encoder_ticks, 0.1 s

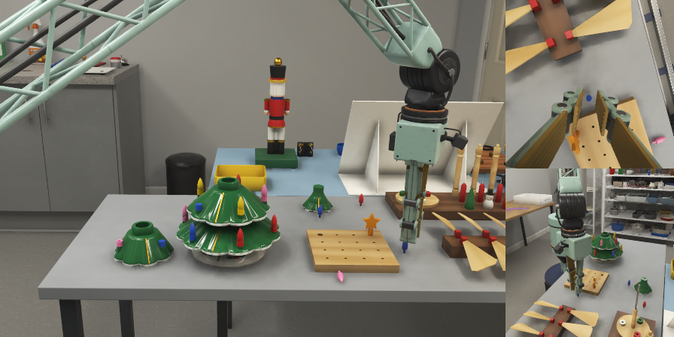R joints 23 52 77 0 52 60, 890 -366 60, 0 0 -100, -99 -12 0, 25. Torso joints 16. Base. Camera -134 -677 513, 78 55 -30, 58 -81 1
2310,2641,2919,2047,2635,2730,25,16,0,0,2048

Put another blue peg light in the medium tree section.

2309,2652,2926,2047,2614,2730,25,16,0,0,2048
